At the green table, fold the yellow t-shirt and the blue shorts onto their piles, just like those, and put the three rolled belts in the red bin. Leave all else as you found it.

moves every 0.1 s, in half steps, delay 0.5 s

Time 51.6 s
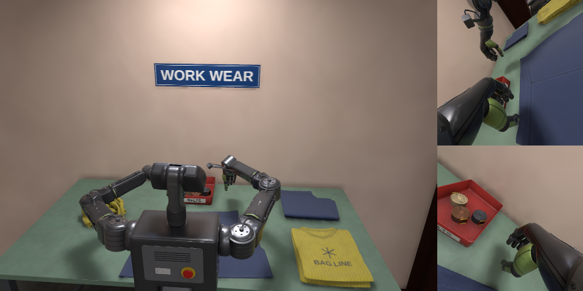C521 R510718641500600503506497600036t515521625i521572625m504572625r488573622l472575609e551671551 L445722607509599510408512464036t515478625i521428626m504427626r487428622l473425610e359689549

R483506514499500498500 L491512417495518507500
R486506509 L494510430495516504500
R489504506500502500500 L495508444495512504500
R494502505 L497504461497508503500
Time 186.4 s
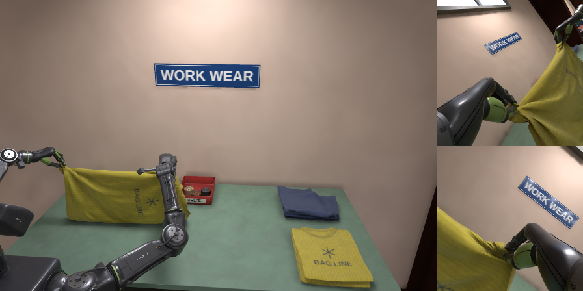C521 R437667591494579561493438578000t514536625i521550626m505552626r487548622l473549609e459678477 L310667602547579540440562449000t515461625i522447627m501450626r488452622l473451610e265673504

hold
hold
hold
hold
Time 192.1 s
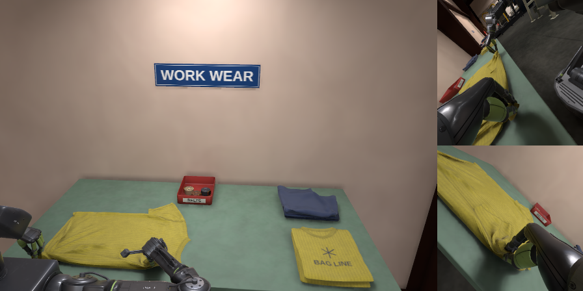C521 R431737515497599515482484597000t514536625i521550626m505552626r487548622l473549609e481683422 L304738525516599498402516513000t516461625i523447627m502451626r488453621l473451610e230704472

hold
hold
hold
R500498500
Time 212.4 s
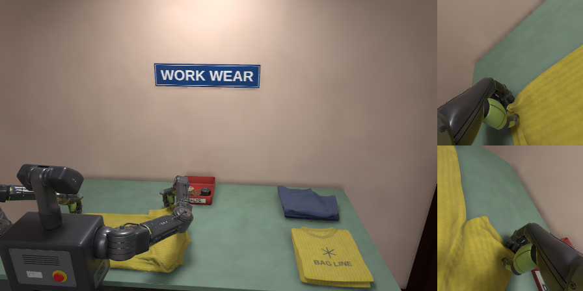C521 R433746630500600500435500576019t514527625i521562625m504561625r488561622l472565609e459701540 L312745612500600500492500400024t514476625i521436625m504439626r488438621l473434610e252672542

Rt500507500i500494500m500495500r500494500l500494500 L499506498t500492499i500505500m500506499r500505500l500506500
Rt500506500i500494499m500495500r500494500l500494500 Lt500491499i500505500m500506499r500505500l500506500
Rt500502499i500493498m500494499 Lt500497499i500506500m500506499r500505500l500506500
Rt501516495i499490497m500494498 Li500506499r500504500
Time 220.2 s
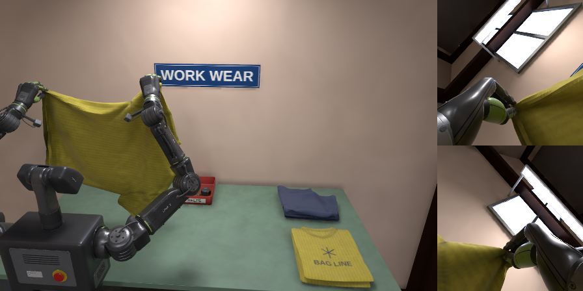C521 R431566587508508599469405510000t515538625i522552626m503550626r488547622l472549610e468651529 L311575597508509599473596493000t515464625i521448626m501450627r487453622l473451610e247640519

hold
hold
hold
hold
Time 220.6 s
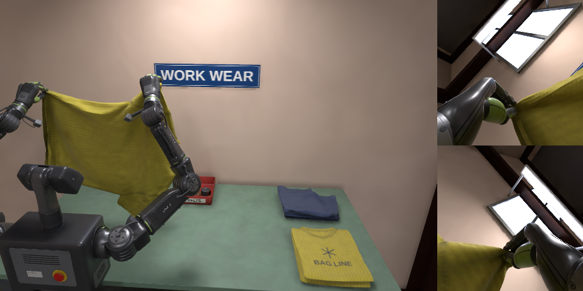C521 R431566587508508599469405510000t515538625i522552626m503550626r488547622l472549610e468651529 L311575597508509599473596493000t515464625i521448626m501450627r487453622l473451610e247640519

hold
hold
hold
hold
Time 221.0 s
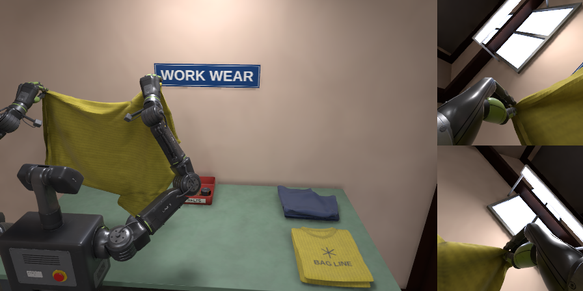C521 R431565587508508599469405510000t515538625i522552626m503550626r488547622l472549610e468651529 L311575597508509599473596493000t515464625i521448626m501450627r487453622l473451610e247640519

hold
hold
hold
hold
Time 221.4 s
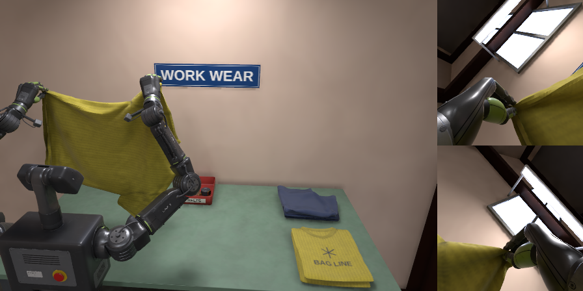C521 R431565587508508599469405510000t515538625i522552626m503550626r488547622l472549610e468651529 L311575597508509599473596493000t515464625i521448626m501450627r487453622l473451610e247640519

hold
hold
hold
hold
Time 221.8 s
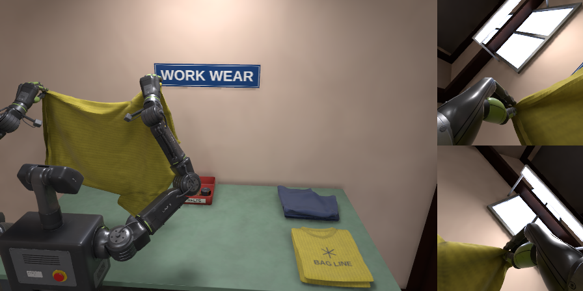C521 R431565587508508599469405510000t515538625i522552626m503550626r488547622l472549610e468651529 L311575597508509599473596493000t515464625i521448626m501450627r487453622l473451610e247640519

hold
hold
hold
hold
hold
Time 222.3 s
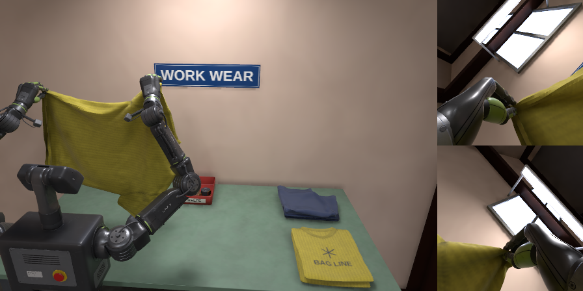C521 R431565587508508599469405510000t515538625i522552626m503550626r488547622l472549610e468651529 L311575597508509599473596493000t515464625i521448626m501450627r487453622l473451610e247640519

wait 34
B495499501
B486496503
B476493506
B467490509
B459488510
R505498493 B452486512
B446485513
R503500503498500501500 B440483515
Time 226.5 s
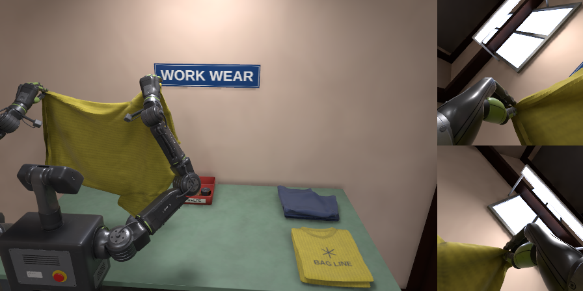C521 R430566586507509599469405511000t515538625i522552626m503550626r488547622l472549610e469651524 L311576595507510599473596493000t515464625i521448626m501450627r487453622l473451610e247640512

B437482516
R501498494 L502496496 B434480517
B434480516
B433480516
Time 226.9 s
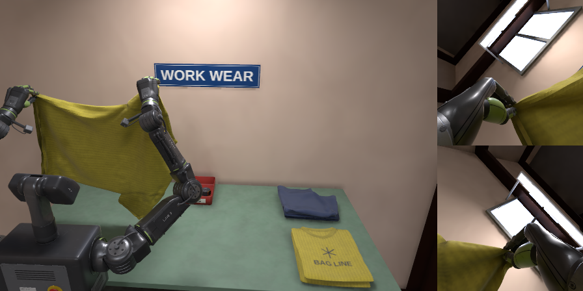C521 R431565567504508600469405509000t515538625i522552626m503550626r488547622l472549610e471651507 L311575572504509600473596492000t515464625i521448626m501450627r487453622l473451610e250640487

B436481516
B438482516
B443484514
B448485513
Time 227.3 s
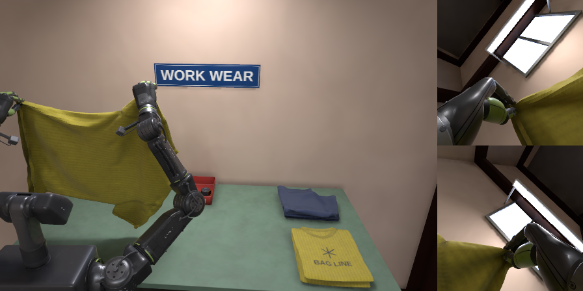C521 R432565542499509600469405508000t515538625i522552626m503550626r488547622l472549610e475651484 L312575542499509600474596491000t515464625i521448626m501450627r487453622l473451610e256640454

B455487511
B462489510
B471492507
B480494505
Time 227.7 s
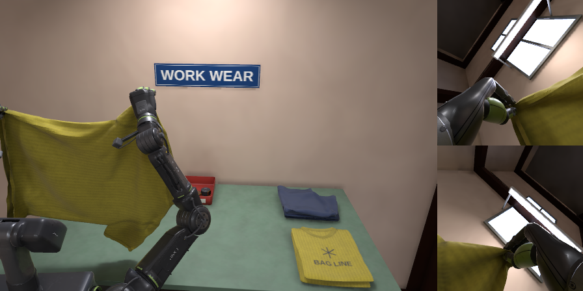C521 R435565517494509599469405507000t515538625i522552626m503550626r488547622l472549610e480651462 L315575512494509599474596490000t515464625i521448626m501450627r487453622l473451610e263640422

B490497502
hold
hold
hold
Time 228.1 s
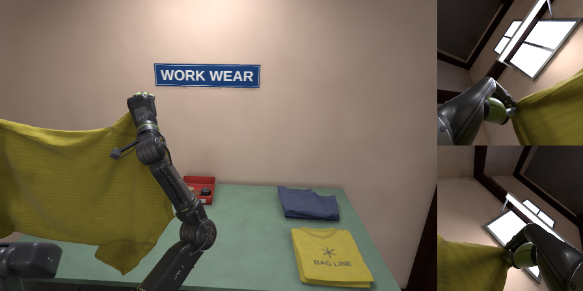C521 R438565500491508599469405505000t515538625i522552626m503550626r488547622l472549610e484651449 L318575490491509599474596489000t515464625i521448626m501450627r487453622l473451610e268640402

hold
hold
hold
hold
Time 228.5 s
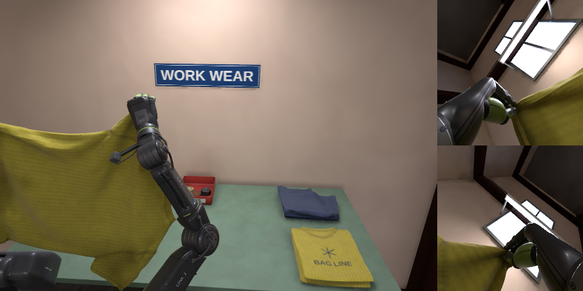C521 R438565498491509599469405505000t515538625i522552626m503550626r488547622l472549610e485651447 L319575487491509599475596489000t515464625i521448626m501450627r487453622l473451610e269640399

hold
hold
hold
hold
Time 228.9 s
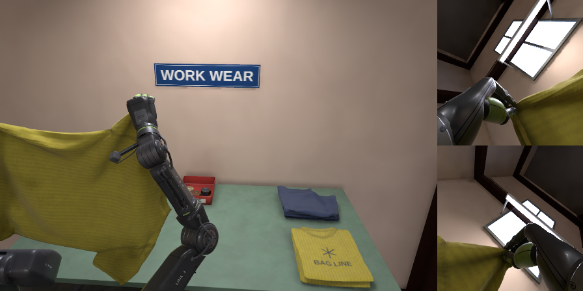C521 R438565498491509599468405505000t515538625i522552626m503550626r488547622l472549610e485651447 L319575487491509599475596489000t515464625i521448626m501450627r487453622l473451610e268640399

hold
hold
hold
hold
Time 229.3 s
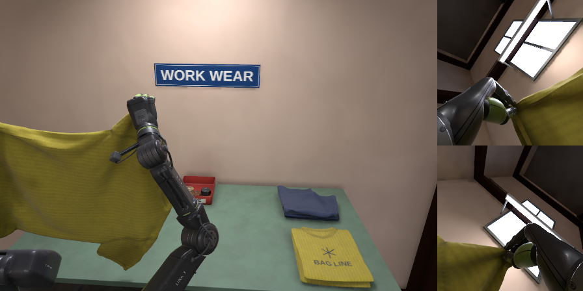C521 R438566498491509599468405505000t515538625i522552626m503550626r488547622l472549610e485651447 L319575488491509599475596489000t515464625i521448626m501450627r487453622l473451610e269640399

hold
hold
hold
hold
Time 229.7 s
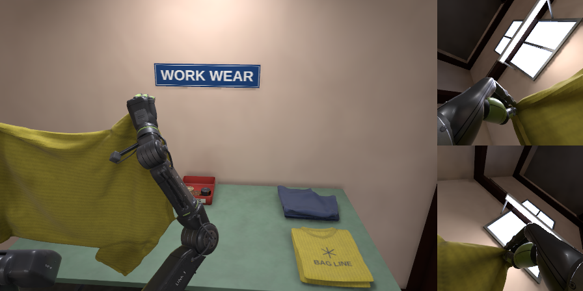C521 R438565498491509599468405505000t515538625i522552626m503550626r488547622l472549610e485651447 L319575488491509599475596489000t515464625i521448626m501450627r487453622l473451610e269640399

hold
hold
hold
hold
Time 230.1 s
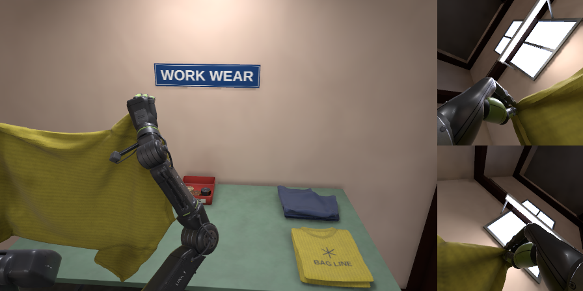C521 R438566498491509599468405505000t515538625i522552626m503550626r488547622l472549610e485651447 L319575488491509599475596489000t515464625i521448626m501450627r487453622l473451610e269640399

hold
hold
hold
hold
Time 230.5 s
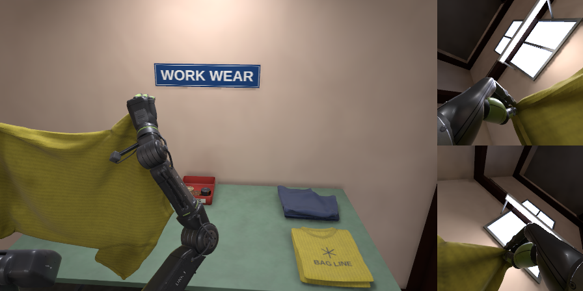C521 R438566498491509599468405505000t515538625i522552626m503550626r488547622l472549610e485651447 L319575488491509599475596489000t515464625i521448626m501450627r487453622l473451610e269640399

hold
hold
hold
hold
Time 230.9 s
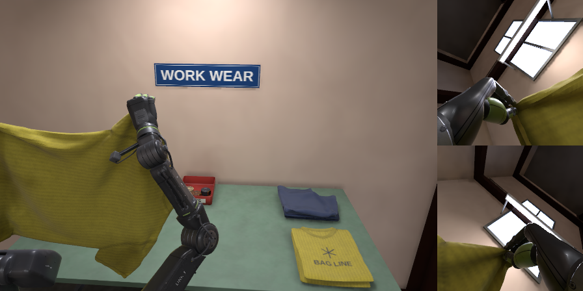C521 R438566498491509599468405505000t515538625i522552626m503550626r488547622l472549610e485651447 L319575488491509599475596489000t515464625i521448626m501450627r487453622l473451610e269640399

hold
hold
hold
hold
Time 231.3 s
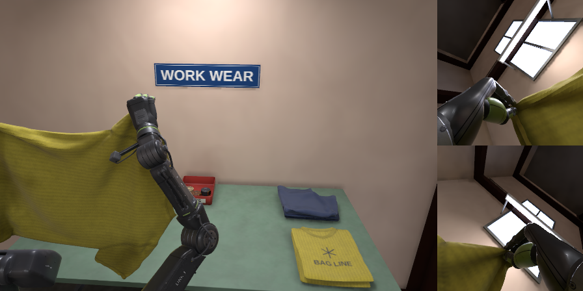C521 R438566498491509599468405505000t515538625i522552626m503550626r488547622l472549610e485651447 L319575488491509599475596489000t515464625i521448626m501450627r487453622l473451610e269640399

hold
hold
hold
hold
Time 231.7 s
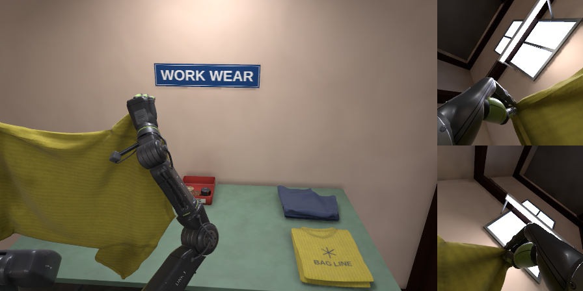C521 R438566498491509599468405505000t515538625i522552626m503550626r488547622l472549610e485651447 L319575488491509599475596489000t515464625i521448626m501450627r487453622l473451610e269640399

hold
hold
hold
hold
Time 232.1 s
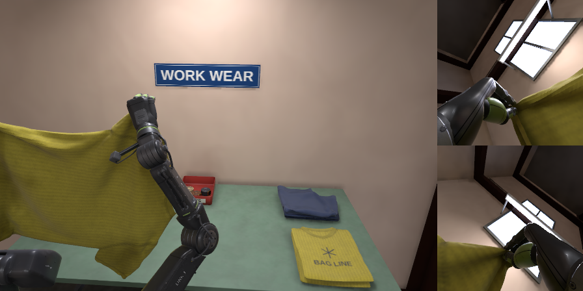C521 R438566498491509599468405505000t515538625i522552626m503550626r488547622l472549610e485651447 L319575488491509599475596489000t515464625i521448626m501450627r487453622l473451610e269640399

hold
hold
hold
hold
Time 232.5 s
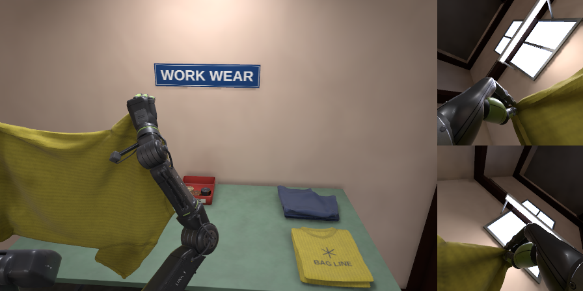C521 R438566498491509599468405505000t515538625i522552626m503550626r488547622l472549610e485651447 L319575488491509599475596489000t515464625i521448626m501450627r487453622l473451610e269640399

hold
hold
hold
hold
